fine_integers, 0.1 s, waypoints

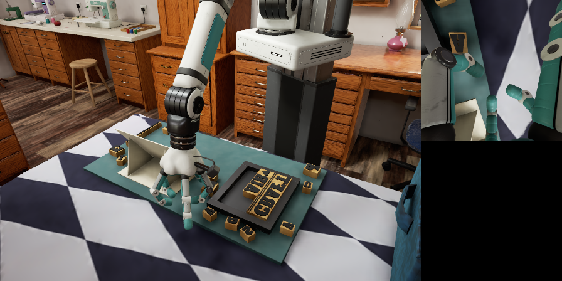R 649 353 62, 20 14 -97, 80 -60 7, 47, tips 0 -31 132, 111 -36 131, 18 25 133, -18 25 133, -113 -36 129. Base. Camera 847 866 567, -42 -74 -52, -86 51 -4
64885,35293,6199,-27460,-13942,-3753,4674,0,-3130,13229,11120,-3628,13070,1846,2535,13318,-1848,2546,13257,-11292,-3620,12918,0,0,0

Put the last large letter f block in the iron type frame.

64337,35154,6999,-27652,-13731,-3430,4643,0,-3137,13229,11317,-3698,12867,1845,2547,13311,-1865,2589,13345,-11220,-3619,12942,4,2,0
